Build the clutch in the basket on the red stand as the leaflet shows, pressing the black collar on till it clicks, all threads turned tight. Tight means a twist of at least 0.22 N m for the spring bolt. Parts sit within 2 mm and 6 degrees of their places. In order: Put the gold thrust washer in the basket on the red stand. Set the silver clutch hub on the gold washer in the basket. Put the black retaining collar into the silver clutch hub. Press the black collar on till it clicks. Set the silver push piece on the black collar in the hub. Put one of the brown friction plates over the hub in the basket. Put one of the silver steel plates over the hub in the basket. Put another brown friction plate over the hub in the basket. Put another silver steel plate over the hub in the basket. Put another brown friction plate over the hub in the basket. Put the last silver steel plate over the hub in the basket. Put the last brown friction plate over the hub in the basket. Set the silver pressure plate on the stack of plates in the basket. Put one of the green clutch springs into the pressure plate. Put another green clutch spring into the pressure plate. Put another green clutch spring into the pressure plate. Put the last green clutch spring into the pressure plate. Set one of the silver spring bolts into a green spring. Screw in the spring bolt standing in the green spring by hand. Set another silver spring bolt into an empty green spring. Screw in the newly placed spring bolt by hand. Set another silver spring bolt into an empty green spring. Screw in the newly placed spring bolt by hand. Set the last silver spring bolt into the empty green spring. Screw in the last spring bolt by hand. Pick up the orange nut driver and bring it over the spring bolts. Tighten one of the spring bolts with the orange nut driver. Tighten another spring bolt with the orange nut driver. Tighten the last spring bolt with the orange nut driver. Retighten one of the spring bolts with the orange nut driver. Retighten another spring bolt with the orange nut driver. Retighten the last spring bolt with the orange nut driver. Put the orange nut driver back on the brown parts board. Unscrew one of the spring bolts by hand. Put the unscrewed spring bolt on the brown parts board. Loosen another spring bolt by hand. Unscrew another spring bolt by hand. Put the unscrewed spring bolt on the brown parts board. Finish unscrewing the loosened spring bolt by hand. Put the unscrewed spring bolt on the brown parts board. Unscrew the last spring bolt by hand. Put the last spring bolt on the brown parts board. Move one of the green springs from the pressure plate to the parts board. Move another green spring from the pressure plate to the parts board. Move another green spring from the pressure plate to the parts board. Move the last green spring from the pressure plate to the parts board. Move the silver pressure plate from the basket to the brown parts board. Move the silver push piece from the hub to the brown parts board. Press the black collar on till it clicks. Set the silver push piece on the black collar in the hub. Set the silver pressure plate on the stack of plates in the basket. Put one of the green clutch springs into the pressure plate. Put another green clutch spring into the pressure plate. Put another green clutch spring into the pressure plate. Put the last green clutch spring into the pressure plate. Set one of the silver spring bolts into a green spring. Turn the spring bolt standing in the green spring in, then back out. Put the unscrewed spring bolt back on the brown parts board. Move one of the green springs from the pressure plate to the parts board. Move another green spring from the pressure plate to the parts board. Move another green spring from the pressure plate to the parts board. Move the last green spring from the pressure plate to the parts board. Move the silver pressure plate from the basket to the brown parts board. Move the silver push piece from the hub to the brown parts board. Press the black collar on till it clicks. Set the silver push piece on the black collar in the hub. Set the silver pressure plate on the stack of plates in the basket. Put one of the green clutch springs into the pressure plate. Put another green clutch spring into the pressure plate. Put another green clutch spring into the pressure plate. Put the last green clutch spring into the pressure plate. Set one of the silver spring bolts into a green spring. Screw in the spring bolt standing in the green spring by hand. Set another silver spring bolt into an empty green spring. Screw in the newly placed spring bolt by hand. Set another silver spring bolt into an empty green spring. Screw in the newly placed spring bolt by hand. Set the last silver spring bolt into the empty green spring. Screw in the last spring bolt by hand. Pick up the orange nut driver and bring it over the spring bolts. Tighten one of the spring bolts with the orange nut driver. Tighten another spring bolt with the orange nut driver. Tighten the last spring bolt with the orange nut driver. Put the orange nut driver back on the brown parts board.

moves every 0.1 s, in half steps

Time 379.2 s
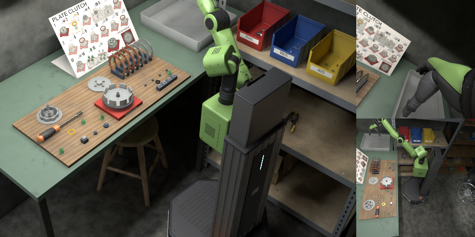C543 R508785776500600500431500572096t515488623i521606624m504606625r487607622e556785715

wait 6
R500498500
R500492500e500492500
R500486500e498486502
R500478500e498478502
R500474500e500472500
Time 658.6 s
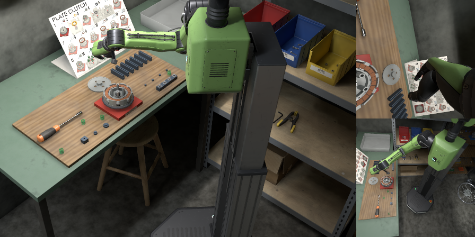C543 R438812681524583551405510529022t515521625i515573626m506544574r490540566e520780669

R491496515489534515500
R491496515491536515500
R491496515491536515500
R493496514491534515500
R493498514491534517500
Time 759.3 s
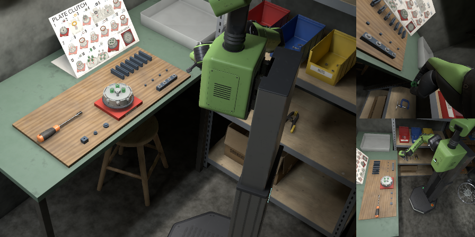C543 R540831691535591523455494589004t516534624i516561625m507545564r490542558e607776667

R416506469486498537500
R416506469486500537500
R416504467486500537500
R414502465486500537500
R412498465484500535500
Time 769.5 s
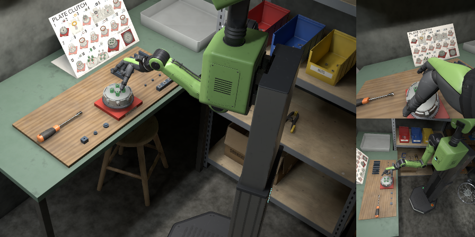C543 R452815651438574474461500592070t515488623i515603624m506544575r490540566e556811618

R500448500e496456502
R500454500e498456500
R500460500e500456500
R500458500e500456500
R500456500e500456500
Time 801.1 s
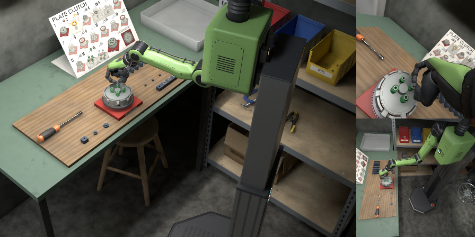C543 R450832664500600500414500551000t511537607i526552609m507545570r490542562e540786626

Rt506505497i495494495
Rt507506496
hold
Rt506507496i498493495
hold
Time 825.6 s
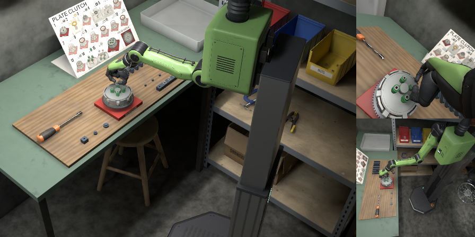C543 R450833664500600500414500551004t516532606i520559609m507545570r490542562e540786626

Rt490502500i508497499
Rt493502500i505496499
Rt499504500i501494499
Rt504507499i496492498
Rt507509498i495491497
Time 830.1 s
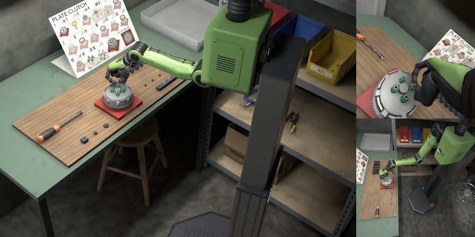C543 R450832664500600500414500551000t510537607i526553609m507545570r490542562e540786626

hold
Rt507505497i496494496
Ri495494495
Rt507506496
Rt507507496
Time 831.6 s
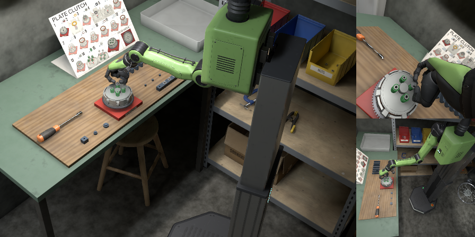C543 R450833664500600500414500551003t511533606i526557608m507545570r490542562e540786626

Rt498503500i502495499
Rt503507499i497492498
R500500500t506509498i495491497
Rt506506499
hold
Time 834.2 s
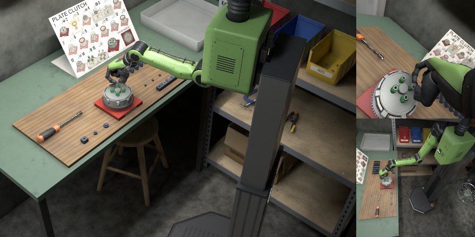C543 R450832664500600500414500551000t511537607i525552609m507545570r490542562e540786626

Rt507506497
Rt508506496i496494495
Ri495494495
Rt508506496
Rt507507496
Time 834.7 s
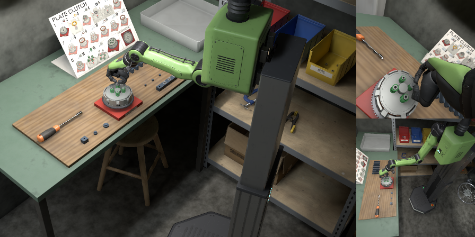C543 R450832665500600500414500551000t516535607i520554609m507545570r490542562e540786626

R500502498i501493496
Rt502499499i500502499
Rt502498499i499505499
Rt500497500i499505500
Rt496498500i503503500
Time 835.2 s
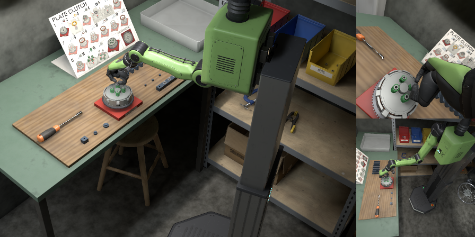C543 R450833664500600500414500551003t519533606i518558608m507545570r490542562e540786626

Rt492500500i507499500
Rt490502500i508497500
Rt493502500i505496500
Rt499504500i501495499
Rt504507499i496492498
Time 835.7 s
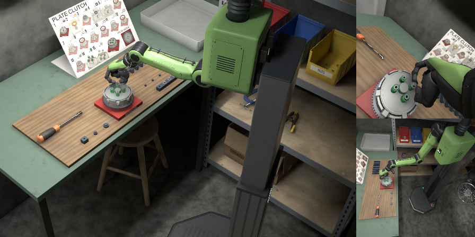C543 R450833664500600500414500551000t508535606i527555608m507545570r490542562e540786626

Rt506509498i494491497
Rt506505498
Ri497493496
Rt507506497i499493496
Ri498494496
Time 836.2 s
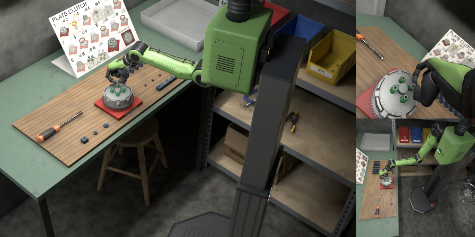C543 R450832665500600500414500551000t512536607i525553609m507545570r490542562e540786626

Rt506506497i496493495
Rt507506496
Ri498493495
Rt507506496
Ri500494496
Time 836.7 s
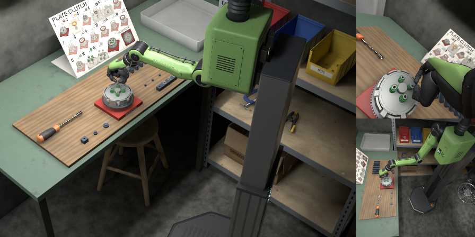C543 R450833665500600500414500551000t514536606i520553609m507545570r490542562e540786626

Rt504498500i499502500
Rt505497500i499505500
Rt504496500i499506500
Rt499498500i501504500
Rt494499500i506501500
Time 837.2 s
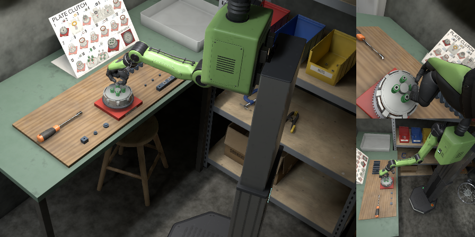C543 R450833664500600500414500551004t518533606i519559608m507545570r490542562e540786626

Rt491501500i508497500
Rt491502500i507496500
Rt496503500i502495499
Rt502506499i498493498
Rt506509498i495491497
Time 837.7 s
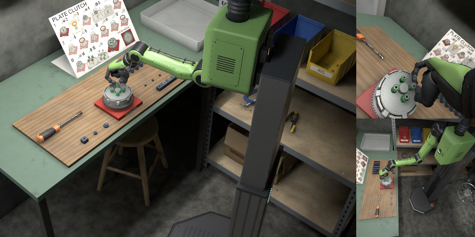C543 R450833664500600500414500551000t509536606i526553608m507545570r490542562e540786626

Rt507506498
hold
Ri495494496
Rt506506497
Rt506506496
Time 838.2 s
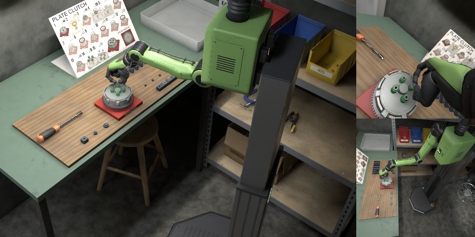C543 R450832664500600500414500551000t513535607i522554609m507545570r490542562e540786626

Rt505507496i498494495
Rt506507496
hold
Rt505508496i501493496
Rt502500500i500500499
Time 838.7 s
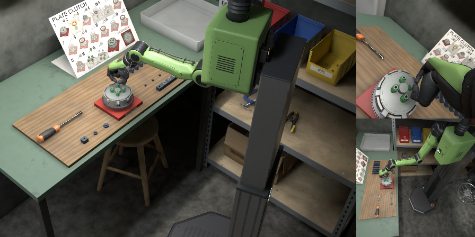C543 R450833664500600500414500551000t517535607i519554609m507545570r490542562e540786626

Rt502499499i500503500
Rt501497499i499505500
Rt499498499i500504500
Rt495499500i504502500
Rt492501501i508499500
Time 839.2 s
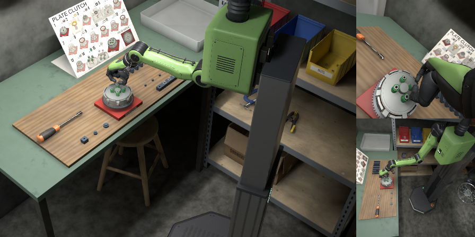C543 R450833664500600500414500551004t517533606i519559608m507545570r490542562e540786626

Rt491501501i508497500
Rt494502500i504496500
Rt500505499i500494499
Rt505508498i496491497
Rt506509497i495491496
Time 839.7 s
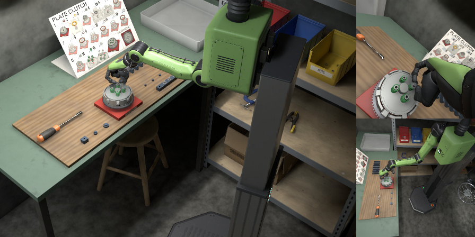C543 R450833664500600500414500551000t510537606i526553608m507545570r490542562e540786626

Rt506505498
hold
R500502500t507505497
Ri495494495
Rt507506496
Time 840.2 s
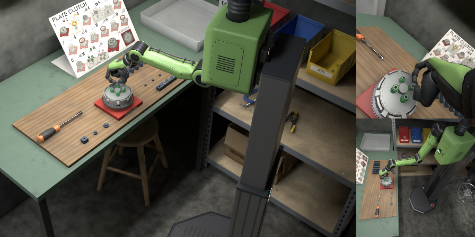C543 R450832664500600500414500551000t513536607i524553609m507545570r490542562e540786626

hold
Rt505507496i498493496
Rt505508496
hold
Rt502500499i500502499
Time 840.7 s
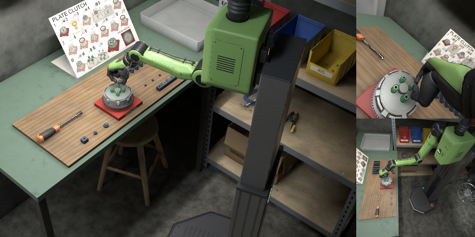C543 R450833664500600500414500551000t517534607i519554609m507545570r490542562e540786626

Rt502498499i500505499
Rt501498499
Rt497498500i502503500
Rt493500500i506500500
Rt490501500i508497500
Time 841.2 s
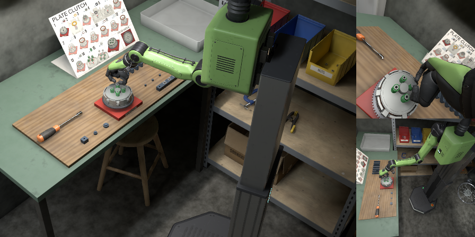C543 R450833664500600500414500551004t515532606i521559608m507545570r490542562e540786626

Rt492502500i506496500
Rt498504500i502495500
Rt503507499i497493498
Rt506509498i495491497
Rt506506499
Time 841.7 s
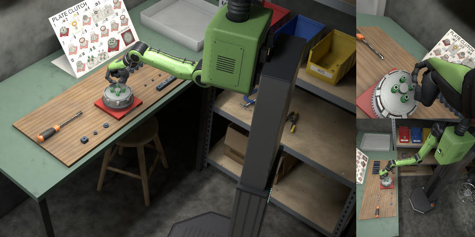C543 R450833664500600500414500551000t510537606i526552608m507545570r490542562e540786626

Rt506505498
hold
Rt506505497i495494495
Rt506506497
Rt506506497
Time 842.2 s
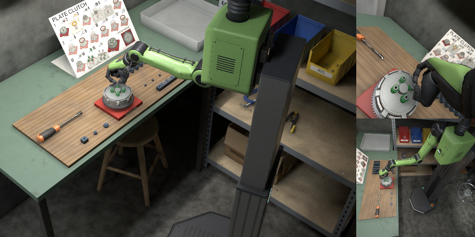C543 R450832664500600500414500551000t513535607i523554609m507545570r490542562e540786626

Rt505507496i498493495
Ri499494496
Rt504507496
Rt502507496
Rt501503497i501498497
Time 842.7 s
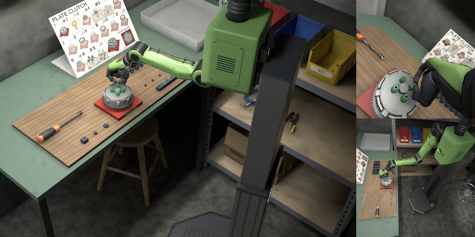C543 R450833664500600500414500551000t515535607i521554609m507545570r490542562e540786626

Rt499499499i502503499
Rt499498499i502504499
Ri500504500
Rt501498500i498503500
Rt503498500i497501500
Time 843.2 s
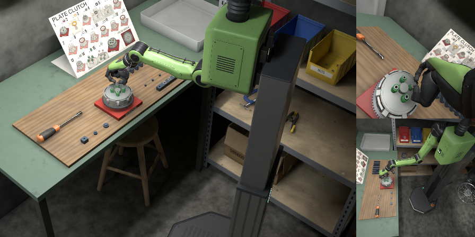C543 R450833664500600500414500551004t515533606i521559608m507545570r490542562e540786626

Ri497501500
Rt499500500i500501500m500500501
Rt501500501i499503500m499499504r500499503
Ri498503500r500499504
Rt502503500i499496500r500499503
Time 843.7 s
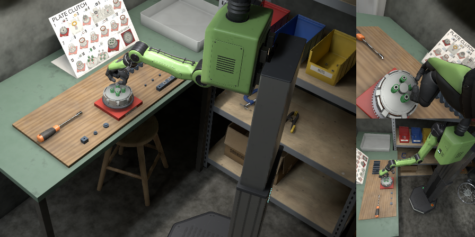C543 R450833664500600500414500551005t517532607i518562608m506544573r490541565e540786626

Rt501505500m500500501
Rt500505500
Rt500499500i501495500
Ri501495500
Ri500497500
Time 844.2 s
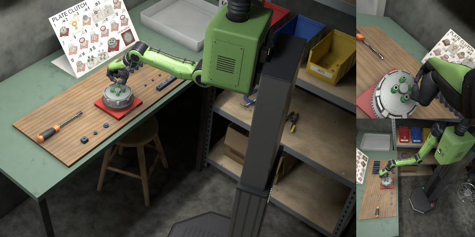C543 R450833664500600500414500551000t518534607i519554609m506544574r490540566e540786626

Rt500501499i500498498
Rt500504498i500497497m500500497r500500497
Rt501506497i501495496
Rm500500497r500500497
Rt500507497i501493496m500500497r500500497
Rm500500497
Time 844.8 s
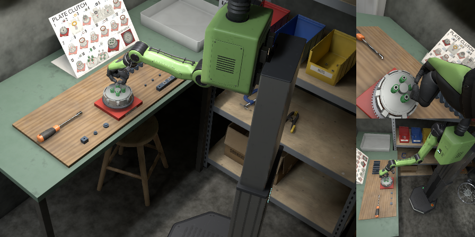C543 R450833664500600500414500551000t518534606i519555608m506544570r490540562e540786626

Rm500500497r500500497
Rt501507497m500500497r500501497
hold
Rm500500497r500501497
hold
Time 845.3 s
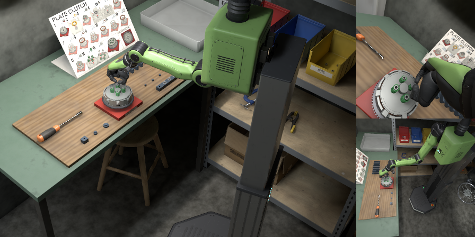C543 R450833664500600500414500551000t517535606i519555608m506544566r490541558e540786626

Rm500500497r500501498
hold
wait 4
Rt501504498i501497498m500500501r500500501
Rt500499500i500504500m500500502r500499502
Rt500498500i501505500m500500503r500499503
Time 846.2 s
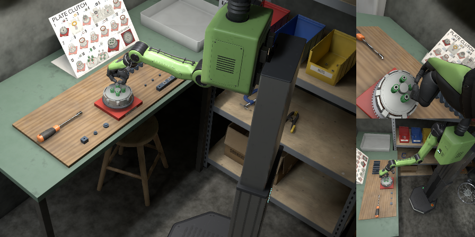C543 R450833664500600500414500551000t518535606i519556608m506544564r490542557e540786626

Rt496498500i503504500m500500503
Rt493499500i506500500r500500502
Rt491501500i507497500m500500502
Rt494502500i505496500r500500502
Rt499504499i501495499m500500502
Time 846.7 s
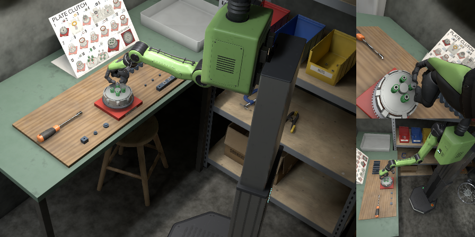C543 R450833664500600500414500551000t508534606i527556608m506544568r490541560e540786626

Rt504507499i497493498
Rt506509498i495491497
Rt506506499
Rm500500501r500500501
Rt507505497
Ri496494495
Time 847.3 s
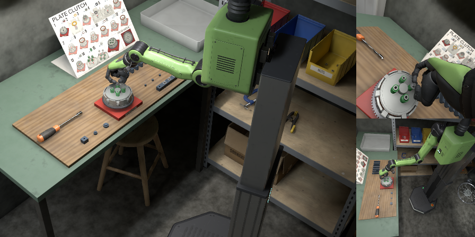C543 R450832664500600500414500551000t511537607i525553609m506544569r490541562e540786626

Rt508505496
Ri496494495
Rt508506496
Ri497494496
hold
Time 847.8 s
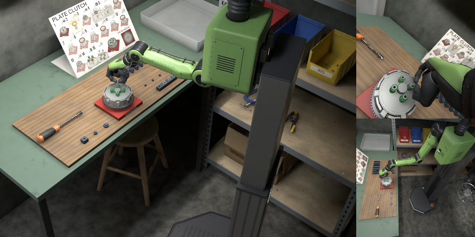C543 R450833665500600500414500551000t514536606i520553608m506544570r490541562e540786626

Rt504498500i498502500
Rt504497500i499505500
Rt504496500i499506500
Rt500498500i502504500
Rt494499500i505501500
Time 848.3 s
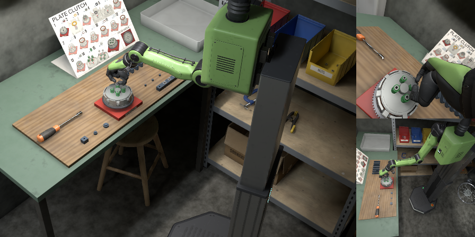C543 R450833664500600500414500551004t518533606i519559608m506544570r490541562e540786626

Rt491501500i508498500
Rt491502500i507497500
Rt496503500i503495500
Rt502506499i498493498
Rt506509498i495491497
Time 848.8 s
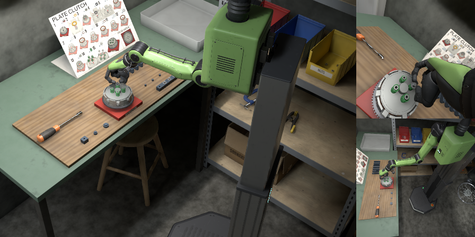C543 R450833664500600500414500551000t509536606i526554608m506544570r490541562e540786626

Rt507507499i495493497
hold
Rt507506497
hold
Rt505506496
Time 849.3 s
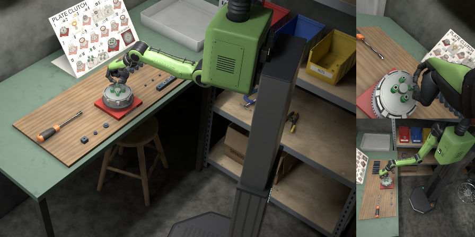C543 R450832664500600500414500551000t514536608i523554609m506544570r490541562e540786626

Rt505507495i498493495
hold
Rt506508496i498493496
Rt505508496
Rt502500499i498501499
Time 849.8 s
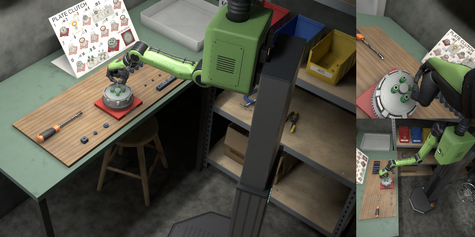C543 R450833664500600500414500551000t517535607i520554609m506544570r490541562e540786626

Rt502499499i499503499
Rt502498499i499505499
R500500500t500498499i500504500
Rt495499500i503502500
Rt492500500i507499500
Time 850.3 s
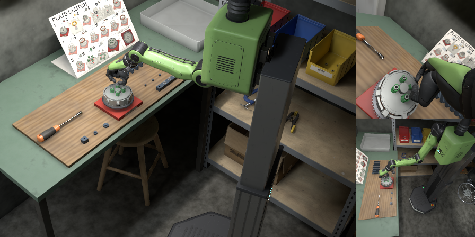C543 R450833664500600500414500551003t517533606i520559608m506544570r490541562e540786626

Rt490501500i508497500
Rt494502500i505496500
Rt499504500i500494499
Rt505508499i496492498
Rt506509498i494491497
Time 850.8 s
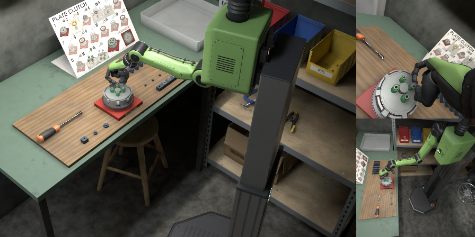C543 R450833664500600500414500551000t510537606i526553608m506544570r490541562e540786626

Rt506505498i496493497
Ri497493496
Rt507505497i498493496
Ri496494495
Rt507506496
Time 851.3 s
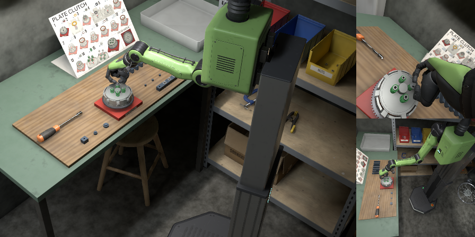C543 R450833665500600500414500551000t512537607i523554609m506544570r490541562e540786626

hold
Rt507506497i498493496
Rt507506497
hold
Rt504498500i500502500
